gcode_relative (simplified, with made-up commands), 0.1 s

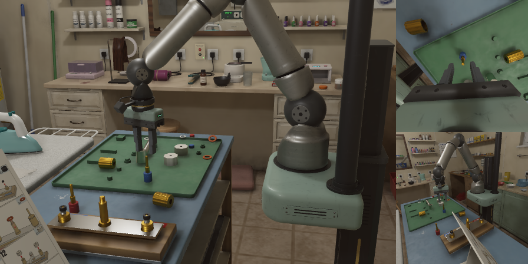R 484 111 110, 0 0 -100, 96 -28 0, 39. Base. Camera 48 1176 538, 24 -92 -32, -97 -24 -3

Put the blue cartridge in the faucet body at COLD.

G91 G1 X0.4 Y-1.1 Z0.1
